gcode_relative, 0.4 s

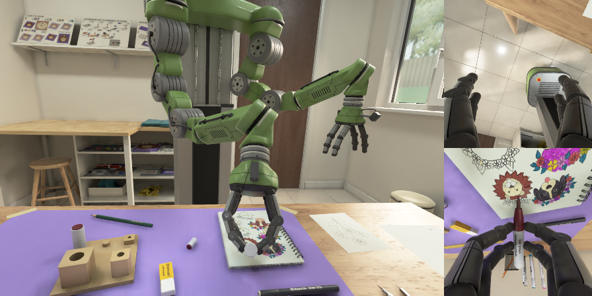R 628 -165 52, 52 -32 -79, 52 85 0, 13, tips 18 -13 146, 18 16 146, -18 16 146, -18 -13 146. L 399 349 133, 0 0 -100, 0 -100 0, 126, tips 18 74 147, 18 -74 147, -18 -74 147, -18 74 147. Base. Camera 914 -351 301, -89 39 -23, 40 92 3

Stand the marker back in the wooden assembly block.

T1 G91 G1 X-8.4 Y-2.3 Z8.7 A0.0 B0.0 C0.0 S0.0
